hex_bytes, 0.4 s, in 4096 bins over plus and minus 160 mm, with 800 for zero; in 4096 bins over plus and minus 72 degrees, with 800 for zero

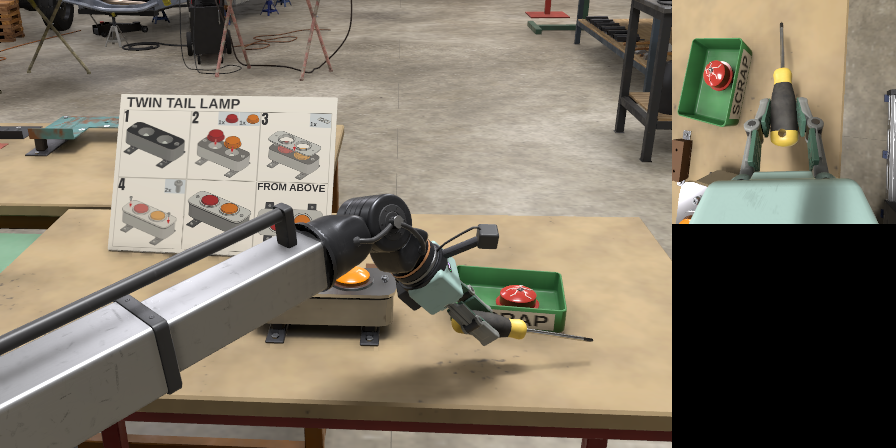R 187 526 885, 65 73 20, 3 24 -97, 32. Camera 604, -1 39 92, 100 2 0

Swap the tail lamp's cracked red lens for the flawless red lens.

76546142C7E2571B8FC4C
